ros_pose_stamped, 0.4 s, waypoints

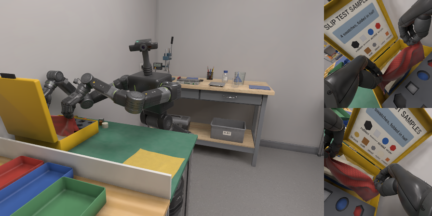R 659 -251 940, 8 3 -100, 93 36 9, 0, tips 16 47 121, 22 55 124, 4 55 124, -13 52 122, -27 54 110. L 599 -95 936, 9 -13 -99, -99 -6 -9, 0, tips 15 -40 123, 21 -54 126, 4 -52 124, -12 -47 122, -28 -49 109. Base. Camera 1091 972 1307, -74 -61 -29, -64 77 2
right_pose: {position: {x: 0.6591, y: -0.2515, z: 0.9396}, orientation: {x: 0.566, y: 0.823, z: 0.036, w: 0.024}}
right_gripper: {position: 0.0000}
right_thumb: {thumb_x: 0.0162, thumb_y: 0.0473, thumb_z: 0.1206}
right_index: {index_x: 0.0215, index_y: 0.0548, index_z: 0.1242}
right_middle: {middle_x: 0.0041, middle_y: 0.0551, middle_z: 0.1244}
right_ring: {ring_x: -0.0127, ring_y: 0.0519, ring_z: 0.1218}
right_little: {little_x: -0.0271, little_y: 0.0541, little_z: 0.1096}
left_pose: {position: {x: 0.5995, y: -0.0949, z: 0.9359}, orientation: {x: 0.724, y: -0.685, z: 0.080, w: 0.016}}
left_gripper: {position: 0.0000}
left_thumb: {thumb_x: 0.0153, thumb_y: -0.0405, thumb_z: 0.1232}
left_index: {index_x: 0.0206, index_y: -0.0537, index_z: 0.1260}
left_middle: {middle_x: 0.0040, middle_y: -0.0522, middle_z: 0.1243}
left_ring: {ring_x: -0.0123, ring_y: -0.0472, ring_z: 0.1217}
left_little: {little_x: -0.0280, little_y: -0.0492, little_z: 0.1091}
base: {forward: 0.0000, left: 0.0000, turn_left: 0.000}

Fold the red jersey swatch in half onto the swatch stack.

right_pose: {position: {x: 0.6754, y: -0.2457, z: 0.9279}, orientation: {x: 0.566, y: 0.822, z: 0.050, w: 0.033}}
right_thumb: {thumb_x: 0.0171, thumb_y: 0.0552, thumb_z: 0.1172}
right_index: {index_x: 0.0207, index_y: 0.0473, index_z: 0.1213}
right_middle: {middle_x: 0.0043, middle_y: 0.0518, middle_z: 0.1230}
right_ring: {ring_x: -0.0127, ring_y: 0.0518, ring_z: 0.1218}
right_little: {little_x: -0.0270, little_y: 0.0541, little_z: 0.1096}
left_pose: {position: {x: 0.6155, y: -0.0885, z: 0.9248}, orientation: {x: 0.726, y: -0.682, z: 0.090, w: 0.002}}
left_thumb: {thumb_x: 0.0175, thumb_y: -0.0576, thumb_z: 0.1162}
left_index: {index_x: 0.0197, index_y: -0.0409, index_z: 0.1209}
left_middle: {middle_x: 0.0043, middle_y: -0.0489, middle_z: 0.1230}
left_ring: {ring_x: -0.0122, ring_y: -0.0472, ring_z: 0.1217}
left_little: {little_x: -0.0279, little_y: -0.0492, little_z: 0.1091}
